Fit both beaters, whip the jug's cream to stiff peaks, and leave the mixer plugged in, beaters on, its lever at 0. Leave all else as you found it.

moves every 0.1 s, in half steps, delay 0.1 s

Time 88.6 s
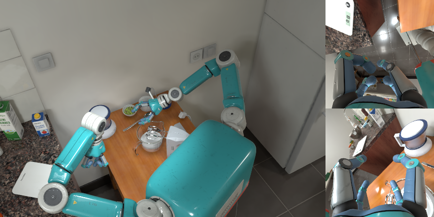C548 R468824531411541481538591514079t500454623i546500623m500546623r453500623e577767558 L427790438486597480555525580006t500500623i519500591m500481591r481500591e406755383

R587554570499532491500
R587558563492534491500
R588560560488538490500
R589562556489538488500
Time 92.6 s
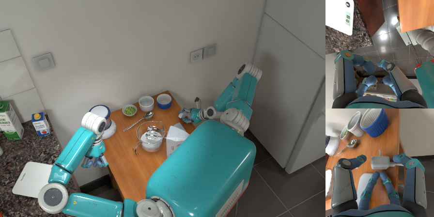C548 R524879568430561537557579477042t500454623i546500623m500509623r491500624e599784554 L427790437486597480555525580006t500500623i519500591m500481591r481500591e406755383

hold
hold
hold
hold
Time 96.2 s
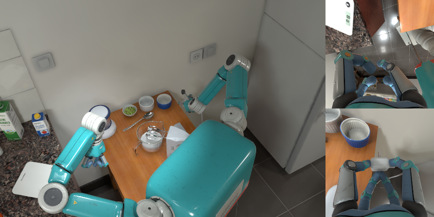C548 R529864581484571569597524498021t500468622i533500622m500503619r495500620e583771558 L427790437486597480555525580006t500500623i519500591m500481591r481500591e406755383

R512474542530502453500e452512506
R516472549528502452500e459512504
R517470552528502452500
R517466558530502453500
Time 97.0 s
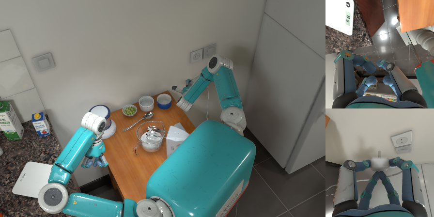C548 R537850607527527592586451489021t500468622i533500622m500503619r495500620e562774559 L427790437486597480555525580006t500500623i519500591m500481591r481500591e406755383

R524460575527502454500
R524464571523500461500
R522470564517500472500
R518482548511500485500
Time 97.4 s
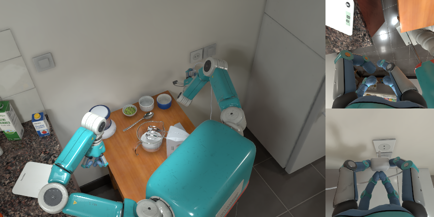C548 R542842621532505595571432479021t500468622i533500622m500503619r495500620e558776559 L426790437486597480555525580006t500500623i519500591m500481591r481500591e406755383

R512492533504500493500
R507496517
R505496506
Re510502501
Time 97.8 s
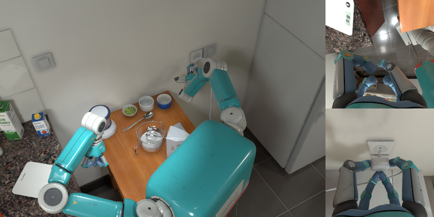C548 R544841628533500595567429477021t500468622i533500622m500503619r495500620e558778559 L426790437486597480555525580006t500500623i519500591m500481591r481500591e406755383

hold
hold
hold
hold
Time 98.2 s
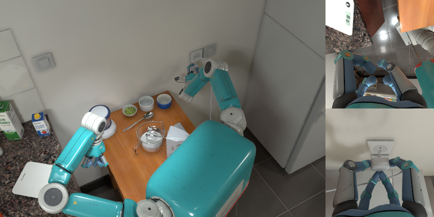C548 R544841628533500595567429477021t500468622i533500622m500503619r495500620e559779559 L427790437486597480555525580006t500500623i519500591m500481591r481500591e406755383

hold
hold
R510498509
R518496523
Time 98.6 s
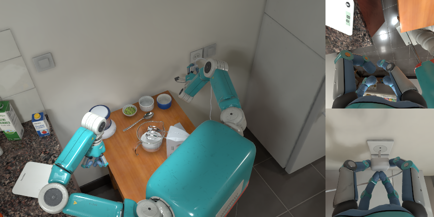C548 R544841628532500595567429477021t500468622i533500622m500503619r495500620e559779559 L426790437486597480555525580006t500500623i519500591m500481591r481500591e406755383

R528494532
R530496537500502500500
R532496539e518512502
R530494539e524518503
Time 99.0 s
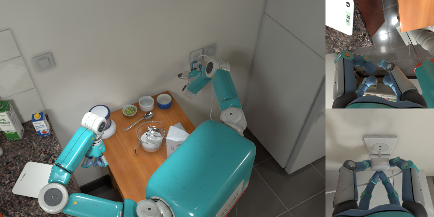C548 R550841635533500594567429476021t500468622i533500622m500503619r495500620e561780559 L427790437486597480555525580006t500500623i519500591m500481591r481500591e406755383

R528494532502500501500
R522496522
R511496512
Ri457501474
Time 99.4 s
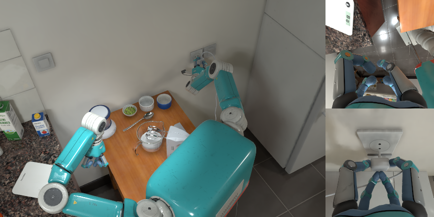C548 R555840642534499594567430476021t500468622i533500622m500503619r495500620e565782559 L427790437486597480555525580006t500500623i519500591m500481591r481500591e406755383

Ri457501474
Ri457501474
Rt500529486i457501474
Ri457501474
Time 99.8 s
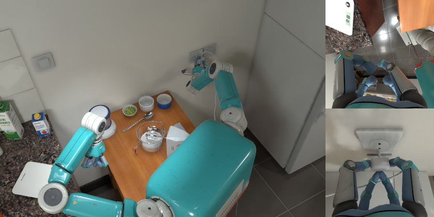C548 R555840642533499594567430476021t500468622i533500622m500503619r495500620e565782559 L427790437486597480555525580006t500500623i519500591m500481591r481500591e406755383

Ri457501474
Ri457501474
R500498500i457501474
R499498504i457501474
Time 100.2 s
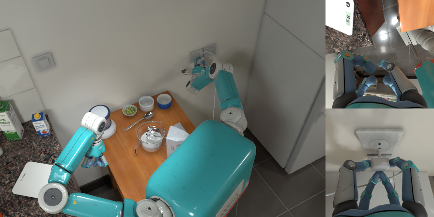C548 R555840642533499594567430476021t500468622i533500622m500503619r495500620e565782559 L427790437486597480555525580006t500500623i519500591m500481591r481500591e406755383

R496496505i457501474
R494496505i457502474
R494496506i457502474
R496496507i457502474
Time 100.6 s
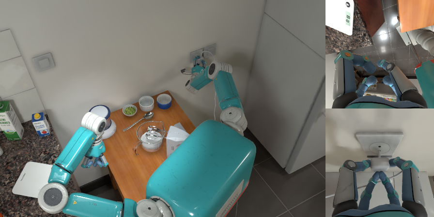C548 R554840643533499594567430476021t500468622i533500622m500503619r495500620e564783559 L427790437486597480555525580006t500500623i519500591m500481591r481500591e406755383

R496496507i457502474
R496496507i457502474
R496496507i457502474
R498496508i457502474
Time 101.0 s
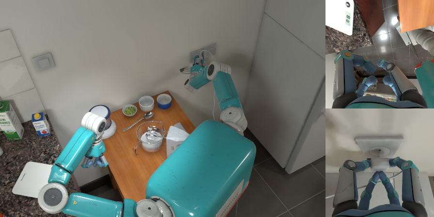C548 R553840645534499594567430476021t500468622i533500622m500503619r495500620e563784559 L427790437486597480555525580006t500500623i519500591m500481591r481500591e406755383

R501496498500500500500i457502474
Ri457502474
Ri457502474
R503496499i457502474
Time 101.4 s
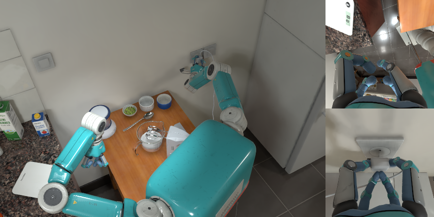C548 R553840645534500594567430476021t500468622i533500622m500503619r495500620e563784559 L427790437486597480555525580006t500500623i519500591m500481591r481500591e406755383

Ri457502474
Ri457502474
R500496500i457502474
R497496501i457502474
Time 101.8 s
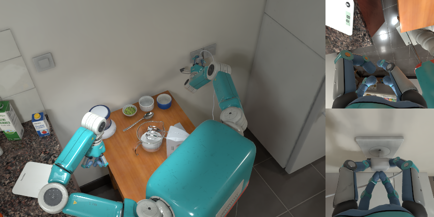C548 R553840645534499594567430476021t500468622i533500622m500503619r495500620e563784559 L427790437486597480555525580006t500500623i519500591m500481591r481500591e406755383

R497496503i457502474
R496496507i457502474
R497496510i457502474
R503498499i457502474
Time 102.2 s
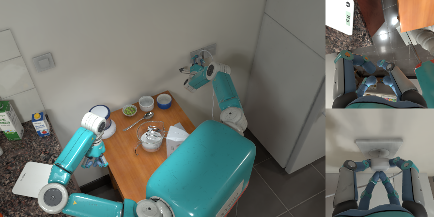C548 R552840645534499594567430476021t500468622i533500622m500503619r495500620e563785559 L427790437486597480555525580006t500500623i519500591m500481591r481500591e406755383

R505498497i457502474
Ri457502474
Ri457502474
Ri457502473
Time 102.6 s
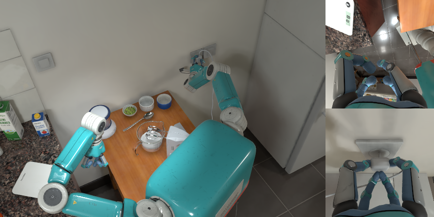C548 R552840646533499594567429476021t500468622i533500622m500503619r495500620e563785559 L426790437486597480555525580006t500500623i519500591m500481591r481500591e406755383

Ri457502473
Ri457502474
Ri457502474
R504496499i457502473
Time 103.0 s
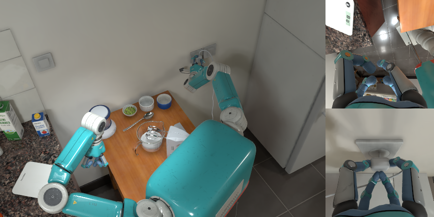C548 R552840646533499594567429476021t500468622i533500622m500503619r495500620e563785559 L426790437486597480555525580006t500500623i519500591m500481591r481500591e406755383

R502496501i457502473
R501496504i457502473
R499496508i457502473
R499496510i457502474
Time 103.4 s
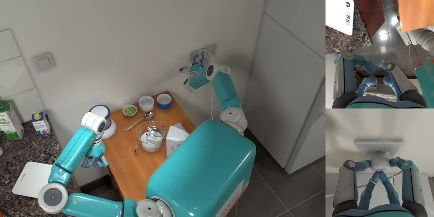C548 R552840646534499594566429476021t500468622i533500622m500503619r495500620e562785559 L427790437486597480555525580006t500500623i519500591m500481591r481500591e406755383

R496496511i457502474
R496496511i457502474
R496496513i457502474
R496496513i457502474
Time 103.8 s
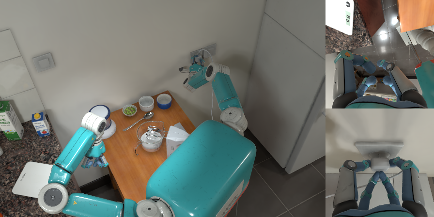C548 R551840647533499594566429476021t500468622i533500622m500503619r495500620e561786559 L427790437486597480555525580006t500500623i519500591m500481591r481500591e406755383

R496496513i457502474
R495496515i457502474
R495496517i457502474
R494496519i457502474
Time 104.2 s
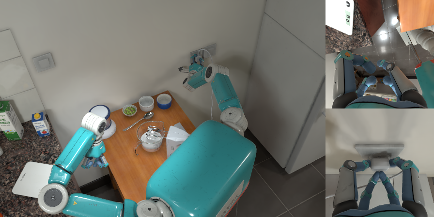C548 R551840648534499594566429475021t500468622i533500622m500503619r495500620e560787559 L427790437486597480555525580006t500500623i519500591m500481591r481500591e406755383

R492496518
R491496520
R491496522
hold
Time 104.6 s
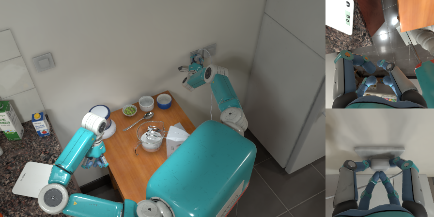C548 R550840649534498594566429475021t500468622i533500622m500503619r495500620e560788559 L427790437486597480555525580006t500500623i519500591m500481591r481500591e406755383

R492496518497500501500t500530485i458500476
R493496515
R497496510
R499496504
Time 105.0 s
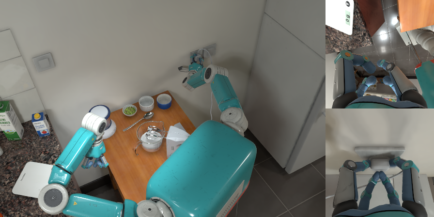C548 R550840649534499594566429475021t500468622i533500622m500503619r495500620e560788559 L427790437486597480555525580006t500500623i519500591m500481591r481500591e406755383

R503496499
R504496495
R504494493
hold
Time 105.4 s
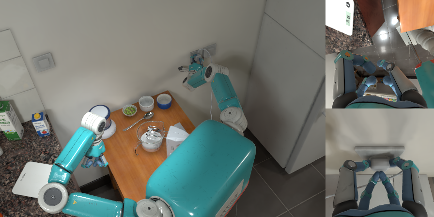C548 R550840649533499594566429476021t500468622i533500622m500503619r495500620e561787559 L426790438486597480555525580006t500500623i519500591m500481591r481500591e406755383

hold
R503494497500500500500
hold
hold
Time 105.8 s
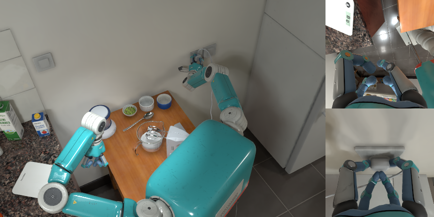C548 R550840649533499594566429476021t500468622i533500622m500503619r495500620e561787559 L426790438486597480555525580006t500500623i519500591m500481591r481500591e406755383

hold
R501496498500500500500
hold
hold
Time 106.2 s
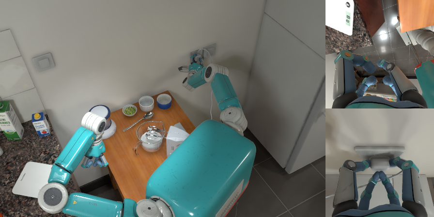C548 R550840649533498594565429475021t500468622i533500622m500503619r495500620e561787559 L427790437486597480555525580006t500500623i519500591m500481591r481500591e406755383

Rm500470468r532500466
Rm500471468r530500466
Rt500518493i473500490m500482484r519500484
Rt500502500i497500500m500500499r500500499
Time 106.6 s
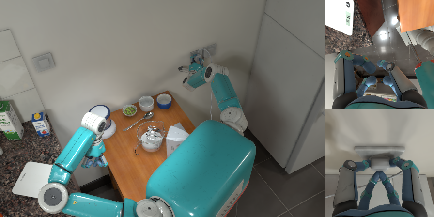C548 R550840649533498594566429475021t500468622i533500622m500503619r495500619e560787559 L427790437486597480555525580006t500500623i519500591m500481591r481500591e406755383

Rt500499500i501500500m500504500r496500501
Rt500498500i502500500m500506501r495500501
Rt500497499i503500500m500505500r495500500
Rt500494500i506500500m500512501r488500501
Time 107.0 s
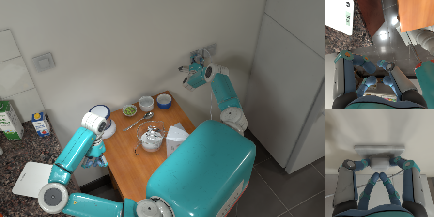C548 R551840649533498594566429476029t500465622i536500622m500508619r490500621e561787559 L427790437486597480555525580006t500500623i519500591m500481591r481500591e406755383

Rt500483500i517500500m500530503r471500502
Rt500479500m500534503r468500502
Rt500488500i509500500m500528502
Rt500490501i506500501m500516501
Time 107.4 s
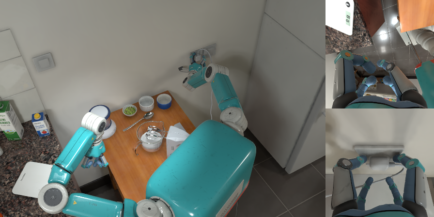C548 R551840648534498594566429475068t500453622i547500623m500535623r464500623e561787559 L427790437486597480555525580006t500500623i519500591m500481591r481500591e406755383

Rt500491500r494500500
Rt500499501i499500501
Rt500504500i493500500m500494499r506500500
Rt500514499i480500497m500480496r519500497
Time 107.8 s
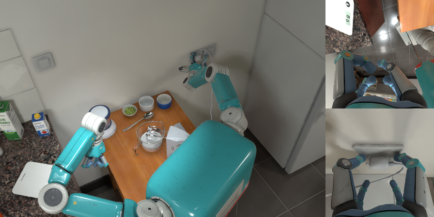C548 R551840648533499594566429476079t500453623i548500623m500545623r455500623e561787559 L427790437486597480555525580006t500500623i519500591m500481591r481500591e406755383

Rt500522496i468500492m500468491r532500492
Rt500498500i503500500m500506501r494500501
R505498497t500491501i512500502
Rt500489501i515500502
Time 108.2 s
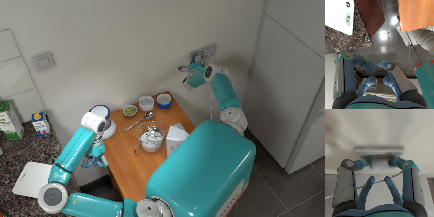C548 R550840649533499594566429476054t500462622i535500622m500529621r471500621e561787559 L426790437486597480555525580006t500500623i519500591m500481591r481500591e406755383

Rt500495501i509500501
Rt500496500i502500500
hold
hold
R499496491499500502500t500497500
